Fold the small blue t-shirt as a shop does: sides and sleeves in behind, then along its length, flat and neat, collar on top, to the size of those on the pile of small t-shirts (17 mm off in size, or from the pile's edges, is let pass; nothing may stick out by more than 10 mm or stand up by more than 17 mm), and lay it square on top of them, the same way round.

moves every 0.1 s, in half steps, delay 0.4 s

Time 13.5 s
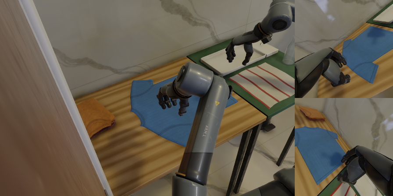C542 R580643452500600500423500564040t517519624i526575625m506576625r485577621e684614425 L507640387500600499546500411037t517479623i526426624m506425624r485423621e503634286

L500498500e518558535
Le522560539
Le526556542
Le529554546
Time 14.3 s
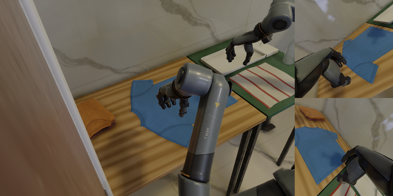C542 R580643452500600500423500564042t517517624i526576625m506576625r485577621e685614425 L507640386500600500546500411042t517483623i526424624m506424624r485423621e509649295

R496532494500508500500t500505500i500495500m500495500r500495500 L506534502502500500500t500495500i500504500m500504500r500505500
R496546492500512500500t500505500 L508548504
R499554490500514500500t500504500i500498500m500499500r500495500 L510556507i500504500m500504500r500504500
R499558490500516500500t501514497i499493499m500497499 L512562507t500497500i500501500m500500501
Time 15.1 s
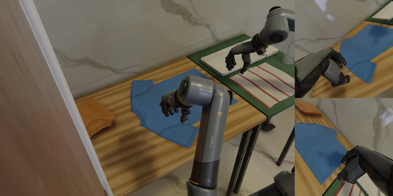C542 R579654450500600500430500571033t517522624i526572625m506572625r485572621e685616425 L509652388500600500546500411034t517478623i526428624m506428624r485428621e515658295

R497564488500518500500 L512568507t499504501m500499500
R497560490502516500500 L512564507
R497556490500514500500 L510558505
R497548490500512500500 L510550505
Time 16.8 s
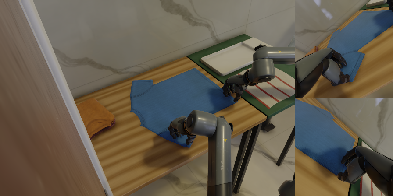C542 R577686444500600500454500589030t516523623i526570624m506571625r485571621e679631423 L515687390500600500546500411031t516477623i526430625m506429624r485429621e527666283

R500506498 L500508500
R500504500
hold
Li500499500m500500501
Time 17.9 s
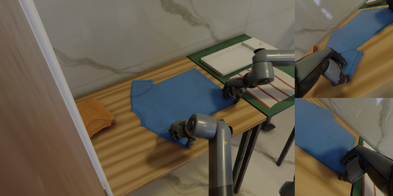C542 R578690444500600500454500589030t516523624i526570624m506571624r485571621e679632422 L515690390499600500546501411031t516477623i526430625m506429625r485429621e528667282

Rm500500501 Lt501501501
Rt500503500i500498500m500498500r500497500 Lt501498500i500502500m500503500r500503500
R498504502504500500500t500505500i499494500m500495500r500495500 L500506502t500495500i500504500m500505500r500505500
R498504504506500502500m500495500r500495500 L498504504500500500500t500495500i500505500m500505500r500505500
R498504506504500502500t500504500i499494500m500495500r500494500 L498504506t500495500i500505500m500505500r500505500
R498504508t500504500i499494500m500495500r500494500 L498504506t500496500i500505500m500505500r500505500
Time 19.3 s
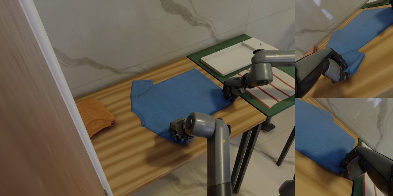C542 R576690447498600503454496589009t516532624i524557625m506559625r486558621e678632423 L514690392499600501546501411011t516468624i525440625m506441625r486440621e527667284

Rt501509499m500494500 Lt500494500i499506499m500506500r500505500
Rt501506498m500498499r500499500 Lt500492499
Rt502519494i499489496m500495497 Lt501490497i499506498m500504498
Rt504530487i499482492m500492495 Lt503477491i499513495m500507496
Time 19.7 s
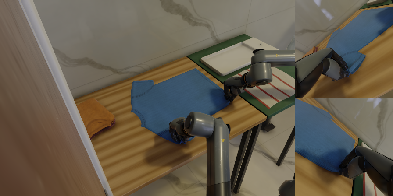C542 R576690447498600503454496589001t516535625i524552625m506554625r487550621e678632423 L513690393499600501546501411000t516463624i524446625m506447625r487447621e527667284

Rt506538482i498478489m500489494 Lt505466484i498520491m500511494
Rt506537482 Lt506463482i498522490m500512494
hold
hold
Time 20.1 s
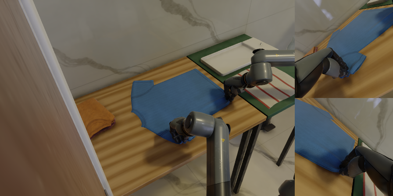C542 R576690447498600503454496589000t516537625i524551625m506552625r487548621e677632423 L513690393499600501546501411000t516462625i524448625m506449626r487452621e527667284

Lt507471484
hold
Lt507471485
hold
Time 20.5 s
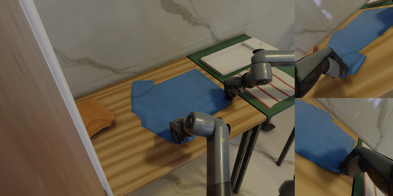C542 R576690447498600503454496589000t514539624i524548624m506552625r487548621e677632423 L514690393499600501546501411000t514454623i524452624m506451625r487452621e527667284

L500502500
R500500504496500498500 L498494502m500511494
R500494504492500496500 L498482502498500498500
R500490504 L498474504
R500488502 L498472504
R500488502i499482491 L498470506
R500488502 L496470508
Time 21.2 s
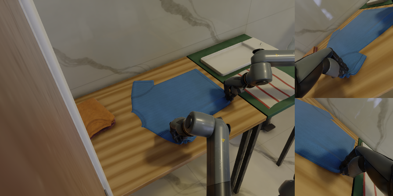C542 R576690447499600502454497589000t514539624i524547624m506552625r487548621e677632423 L513689393499600501546501411000t514454622i524452624m506450626r487452621e527667285

R500488504 L495470512
R498488506 L493468514t503504501i500497500m500499498r500496500
R498488506 L491468515
R496488504 L489468519i500499500m500500499
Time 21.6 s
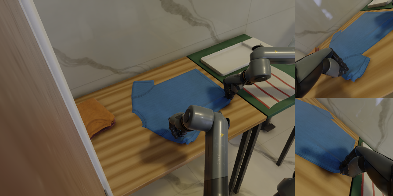C542 R576687447500600500454500589000t514539624i523547624m506552625r487548621e677631423 L513683394500600500546500411000t514453622i524452624m506450626r487452621e525666288

R496488506 L489472521t503489496i499508497m500504498
R496490508 L489474523
R498492508 L488476525t501497499i500503499m500501499
R498492508 L489478523t501502500i500501500m500500499
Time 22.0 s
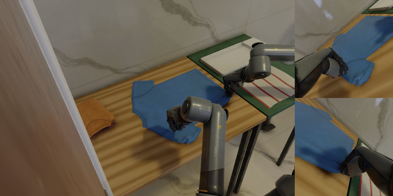C542 R575685449500600500454500589000t514539624i523546624m506552625r487548621e676630424 L511676397500600500546500411000t515455623i524448625m506448625r487450621e522664293

R498494506 L489484521t501503500i500500499m500500499
R498496504 L493488518t501501500m500501500
R498496502 L495494510t501499499i500501499
Lt501499499i500501500
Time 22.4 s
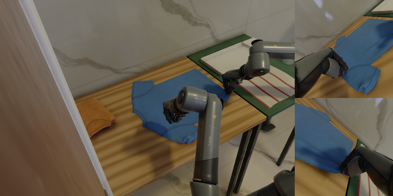C542 R574683450500600500454500589000t514539624i523546624m506552625r487548621e676629424 L509670402500600500546500411000t515455623i524448625m506448625r487448621e519662300

R500500500
hold
hold
L506506496t500500499i500501500m500499500
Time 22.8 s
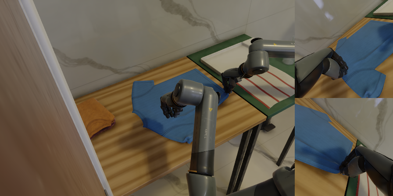C542 R574682451500600500454500589000t514539624i523546624m506552625r487548621e675628424 L507668406500600500546500411000t515456622i524447624m506448625r487448621e518661304

L511512491t500508501i501493501m500492501r499493501
L513516489t500521502i501484502m500482502r498483501
L515520487t499529501i503473501m500475501r498479500
L517522485t500524500i502481500m500482499r498479499
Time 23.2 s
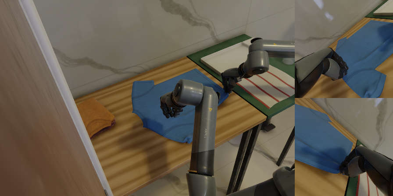C542 R574682451500600500454500589000t514539624i523546624m506552625r487548621e675628424 L507668406500600500546500411000t515457622i524448625m506448625r487448621e518661304

L517524485502500500500t501513499i501486498m500487498
L517524485t501505500
L519526483t501501500i500497499
L519526483m500499500
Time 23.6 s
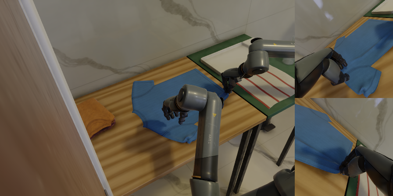C542 R574682451500600500454500589000t514539624i523546624m506552625r487548621e675628424 L510672403500600500546500411035t515479623i526428627m506428627r485430622e519663301

L517524485i500501500m500501500
L517522485502500502500t500499500m500501500
L515522487t501499501
L513518489i500501500
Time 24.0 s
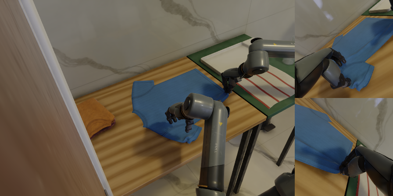C542 R574682451500600500454500589000t514539624i523546624m506552625r487548621e675628424 L514678400500600501546501411052t516488623i527419625m506419625r485421621e522665295

L511514491
L506512494
L502512498
L500516500
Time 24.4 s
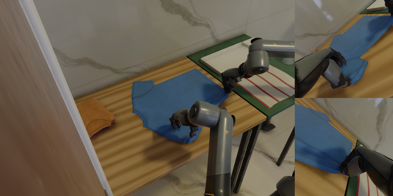C542 R574682451500600500454500589000t514539624i523546624m506552625r487548621e675628424 L517682397499600502546502411050t517487623i527420625m506420625r485420621e525667290

L500516500
L500516498
L502516498
L502514500
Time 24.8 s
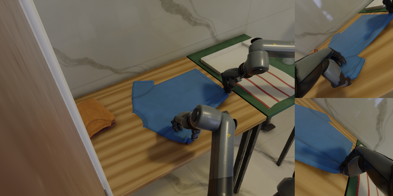C542 R574682451500600500454500589000t514539624i523546624m506552625r487548621e675628424 L519685396499600502546502411050t517486624i527420625m506420625r485420621e527667288

L500512500
L500508500
hold
L500502500
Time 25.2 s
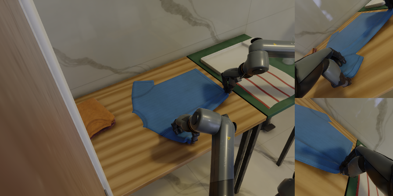C542 R574682451500600500454500589000t514539624i523546624m506552625r487548621e675628424 L519689395499600502546502411050t517486624i527420625m506420625r485420621e528668287

hold
Lt500497500i500503500m500503500r500503500
L498502502t500495500i500505500m500505500r500505500
L498502506i500505500m500505500r500505500
L498502506t500495500i499505500m500505500r500505500
L498502506t500496500i499505500m500505500r500505500
L496502506t500495500i499506500m500505500r500505500
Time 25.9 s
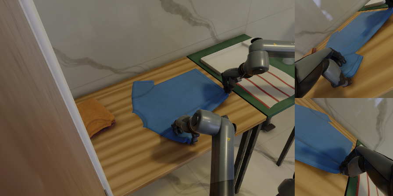C542 R574682451500600500454500589000t514539624i523546624m506552625r487548621e675628424 L519690395499600502546502411049t517486624i526421625m506421625r485421621e528668287

L496502506t500495500i499506500m500505500r500505500
L498502506t500495500i499506500m500505500r500505500
L498502506t500494500i499506500m500505500r500506500
L496502506t500494500i499506500m500505500r500506500
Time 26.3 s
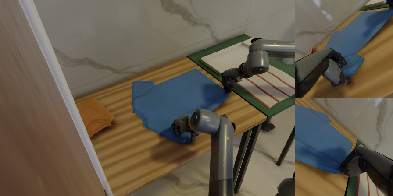C542 R574682451500600500454500589000t514539624i523546624m506552625r487548621e675628424 L518690397499600502546502411038t517482624i526427625m506427625r485428621e528668288

L496502508t500494500i499506500m500505500r500506500
L498502508t500494499i499507499m500505500r501506500
L498502506t500494499i499507499m500505500r501506500
L496502506t500494500i499506500m500505500r501506500
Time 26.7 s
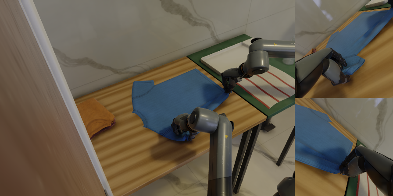C542 R574682451500600500454500589000t514539624i523546624m506552625r487548621e675628424 L517690398499600502546502411027t517477624i525434625m506433625r486434621e527668289

L496502506m500505500r501506500
L498502504t500496500i500505500m500505500r501506500
L498502504t500494500i499505500m500505501r501506499
L496502506t500494499i500505499m500505500r501506499
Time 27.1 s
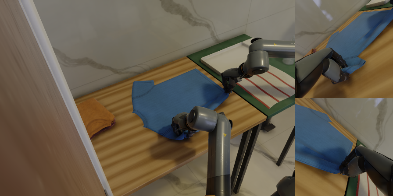C542 R574682451500600500454500589000t514539624i523546624m506552625r487548621e675628424 L517690399499600502546502411013t517470623i524442625m506440624r486441621e527668291

L496502506t500493500i500505499m500505500
L498504504t500497499m500505500r500502500
Lt501485495i499508497m500503498
L500504502t503472489i499516493m500507496
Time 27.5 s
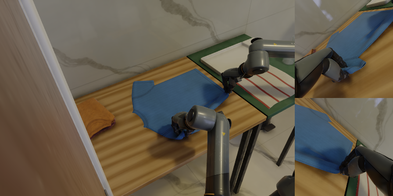C542 R574682451500600500454500589000t514539624i523546624m506552625r487548621e675628424 L516690401499600502546502411002t517466624i524448625m506446625r487449621e527668292

Lt505462482i498520490m500509494
Lt505464483
hold
Lm500510495
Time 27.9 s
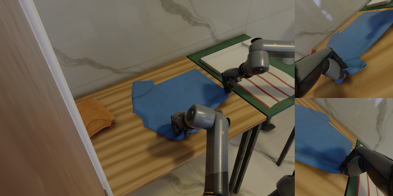C542 R574682451500600500454500589000t514539624i523546624m506552625r487548621e675628424 L516690401499600502546502411000t516466625i524450625m506450625r487453621e526668293

hold
L500500500
L498492500498500498500
L498480502496500498500
L498474502
L498472504
L496470506
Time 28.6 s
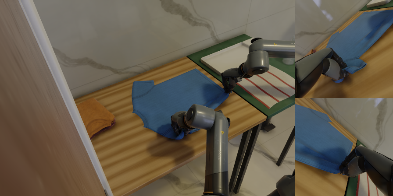C542 R574682451500600500454500589000t514539624i523546624m506552625r487548621e675628424 L516690402499600502546502411000t516463624i524450625m506449624r487453621e526668293

L495468510
L493468512
L491468513
L491468517
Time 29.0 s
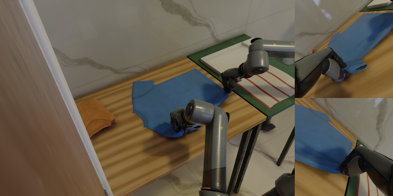C542 R574682451500600500454500589000t514539624i523546624m506552625r487548621e675628424 L515685402500600500546500411000t516463624i524450625m506449625r487453621e525667295

L489470521
L489474523
L486476525
L487480523
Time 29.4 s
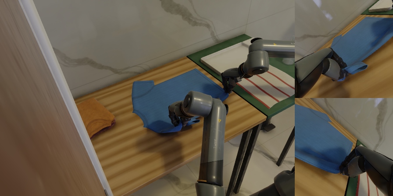C542 R574682451500600500454500589000t514539624i523546624m506552625r487548621e675628424 L514678405500600500546500411000t516463624i524450625m506449625r487453621e522665300

L489484521
L491488521
L491492517
L495494510
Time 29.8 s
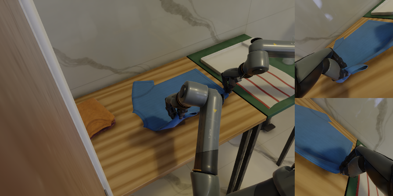C542 R574682451500600500454500589000t514539624i523546624m506552625r487548621e675628424 L511672410500600500546500411000t516463624i524450625m506449625r487453621e520663307

hold
hold
hold
hold
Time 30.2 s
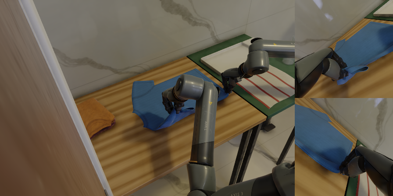C542 R574682451500600500454500589000t514539624i523546624m506552625r487548621e675628424 L508669414500600500546500411000t516463624i524450625m506449625r487453621e519661312

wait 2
R498496506496500498500 L493496512496502498500
R495492512492500496500 L487494523494502498500
R493494516490500495500 L484494529492500498500
R491496513490500495500 L486496529492500496500
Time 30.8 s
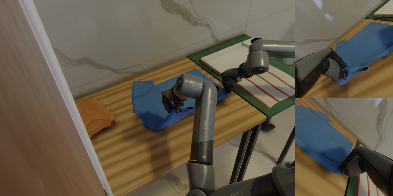C542 R574682451500600500454500589000t514539624i523546624m506552625r487548621e675628424 L508669415500600500546500411000t516463624i524450625m506449625r487453621e519661312

R491496511492500496500 L486496529492500496500
R493496514492500496500 L484500527494500498500
R493498514490500495500 L484502527494500498500
R493500514490500495500 L486506527492500498500
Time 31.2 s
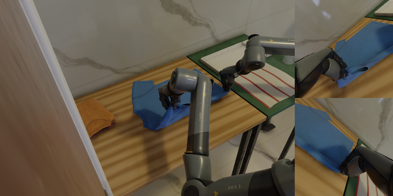C542 R573681454503600494454507588000t514539624i523546624m506552625r487548621e673628425 L506668420502600495546495411000t516463624i524450625m506449625r487453621e518658318

R493500514492500496500 L486508527494500498500
R493502514492500496500 L486508527494500498500
R493504514492500496500 L486510525494500496500
R493506514492500496500 L489514523494500496500
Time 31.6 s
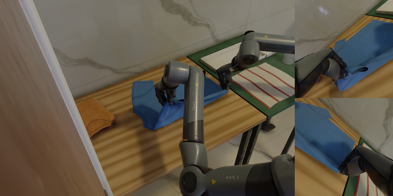C542 R571680456506599487454515588000t514539624i523546623m506552625r487548621e668627425 L502668426505599490545488412000t516463624i524450625m506449625r487453621e517654326

R495506514492500496500 L489516523492500498500
R495506510492500496500 L489516523492500498500
R495508510492500496500 L489518519494500498500
R493510510490500495500 L491522517494500498500
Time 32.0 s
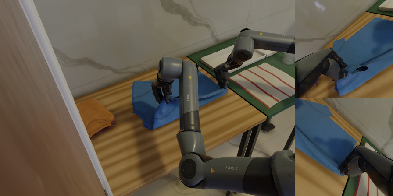C542 R570681459510598481455522587000t514539624i523546623m506552625r487548621e663627425 L499671431509598484545482412000t516463624i524450625m506449624r487453621e518651333

R495510510490500495500 L491524517494500498500
R496508508492500496500 L493520516494500498500
R500506504 L498512508
L500504502
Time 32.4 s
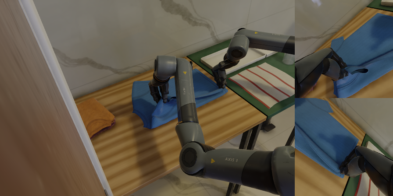C542 R569683461513596474456529585000t514539624i523546623m506552625r487548621e658626425 L497675436511597479544476414000t516463624i524449625m506449625r487453621e519647339

hold
hold
R500500500
hold
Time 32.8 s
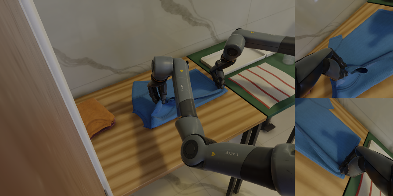C542 R568684463516594470457534583000t514539624i523546623m506552625r487548621e654626424 L496679438512596475544472415000t516463624i524449625m506449625r487453621e521645344

hold
hold
hold
hold
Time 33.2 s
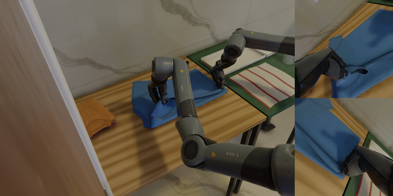C542 R568684463516594470457534583000t514539624i523546623m506552625r487548621e654626424 L496679438512596476544473414000t516463624i524449625m506449625r487453621e521645344

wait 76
R500502500 L498506502
R498504502 L498512504
R498506504 L496516506
R500506504 L496518508
R500506502 L496520508
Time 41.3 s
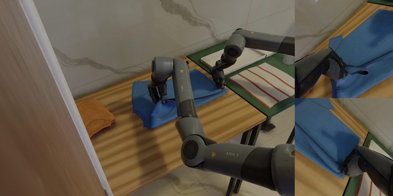C542 R568684463516594470457534583000t514539624i523546623m506552625r487548621e654626424 L496679438512596476544473414000t515462624i524450625m506449625r487453621e521645344

R498508502 L498520508
R498506502 L498516508
R498504502 L498514506
L498508502
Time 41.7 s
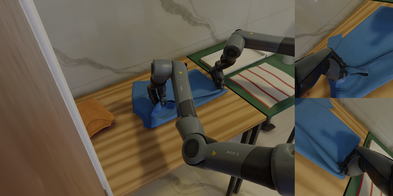C542 R568685463516594470457534583000t514539624i523546623m506552625r487548621e654627424 L495683440512596475544473415000t515462624i524450625m506449625r487453621e521645345

hold
hold
hold
hold
